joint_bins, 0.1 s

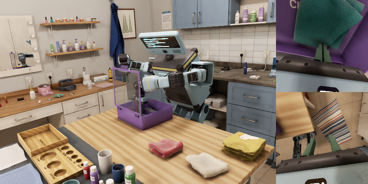R joints 144 88 -88 137 -69 108 -128, 307 -376 189, -1 0 -100, 0 -100 0, 45. L joints 125 13 -102 100 93 -77 86, 453 -8 36, 0 -3 -100, 0 -100 3, 3. Torso joints 368. Base. Camera 1416 1167 619, -60 -75 -27, -76 64 -7

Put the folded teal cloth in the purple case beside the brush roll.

128 128 128 128 128 128 128 105 127 127 129 126 128 129 132 5 128 128 128 128
